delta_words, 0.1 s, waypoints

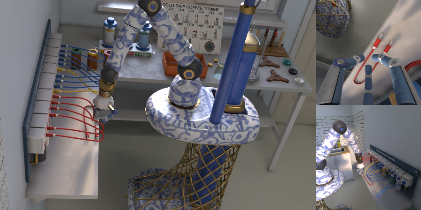R -90 1194 1449, -10 99 -1, -98 -10 -14, 23, tips 0 -19 147, 17 9 147, -17 10 147. Base. Camera 1253, 9 59 80, 99 -14 0

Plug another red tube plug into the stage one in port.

R left 5 near 4 tipaway 0 open 1t500500500i499500500m500500500 B500500500
